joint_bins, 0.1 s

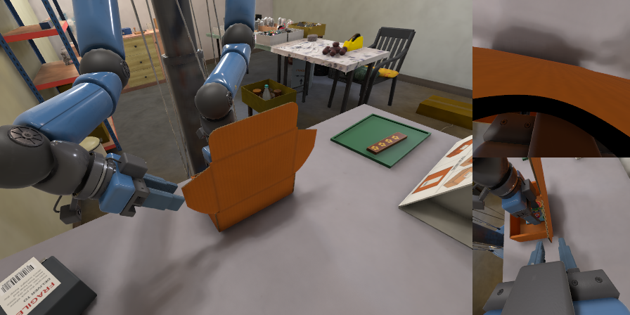R joints 23 30 66 41 -111 -104, 568 -275 190, -2 67 -74, 100 1 -1, 30. L joints -41 28 59 -7 -81 42, 513 -124 85, 17 1 -99, 1 -100 0, 59. Torso joints 792. Base. Camera 892 -288 495, -71 34 -61, 49 87 -9

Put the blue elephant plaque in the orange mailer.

128 128 127 128 128 128 82 128 132 112 127 140 130 153 128 128 128 128
